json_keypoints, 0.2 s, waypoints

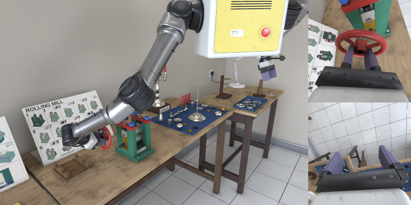R 326 -422 321, -31 -21 -93, -57 82 0, 94. L 45 594 144, 66 -54 -52, -75 -47 -46, 31. Base. Camera -878 466 625, 94 -13 -32, -14 -99 -2
{"right": {"points": [363.3, -396.7, 431.9, 359.0, -469.0, 320.5, 293.7, -375.6, 320.7]}, "left": {"points": [-34.5, 659.7, 205.9, 25.6, 582.3, 132.0, 64.0, 606.5, 155.8]}, "base": [0.0, 0.0, 0.000]}

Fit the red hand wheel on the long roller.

{"right": {"points": [363.4, -396.4, 432.0, 359.1, -468.8, 320.7, 293.7, -375.4, 320.9]}, "left": {"points": [-41.9, 647.0, 155.5, 29.8, 570.3, 96.7, 44.9, 581.6, 103.6]}, "base": [-0.1, 0.0, 0.000]}
